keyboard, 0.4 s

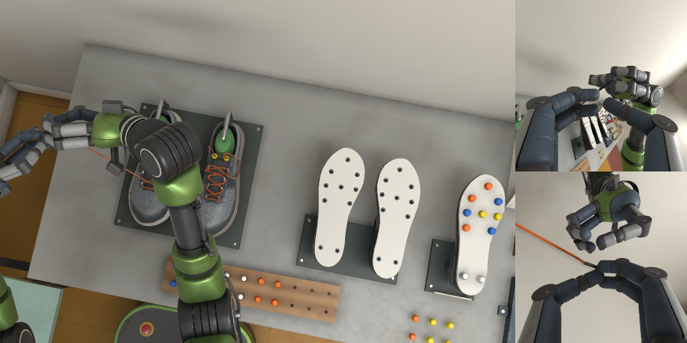R -364 930 205, -100 3 7, -7 -80 -60, 0, tips 0 -5 129, 12 4 132, -12 3 131. L -371 957 184, 83 -1 56, 34 -78 -52, 4, tips 0 11 130, 12 -11 131, -12 -10 131. Base. Camera 1452, -1 99 13, 100 1 0

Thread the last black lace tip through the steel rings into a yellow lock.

L> d16 r1 w12 i5 e5 l4 x1
